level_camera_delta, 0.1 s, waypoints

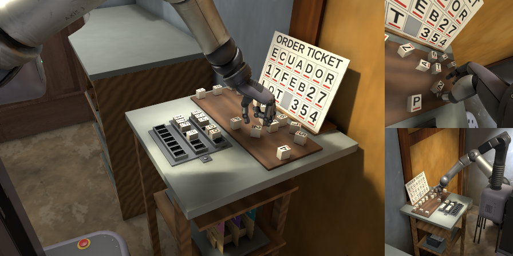R 148 406 634, 0 100 0, 96 0 -29, 22, tips 12 15 105, 13 63 105, 6 36 62, -8 34 55. Base. Camera 1261, -1 55 83, 100 2 0

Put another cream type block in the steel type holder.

R500514500t500500500m500500499r500500499 B500500500
